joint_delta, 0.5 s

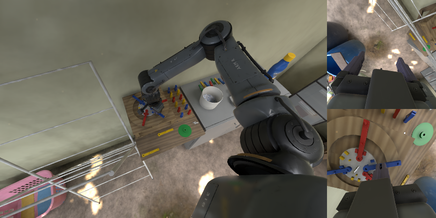R joints 95 49 -123 104 -65 -6 -123, 439 -322 142, -1 -10 -100, -100 6 1, 5. L joints 167 46 -126 128 -82 53 159, 320 250 554, 0 0 -100, 0 -100 0, 94. Torso joints 530. Base. Head -55 62. Camera 197 -53 836, 27 -39 -88, -82 -58 0

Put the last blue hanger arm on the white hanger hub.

R495498499494505497495495 B500500500
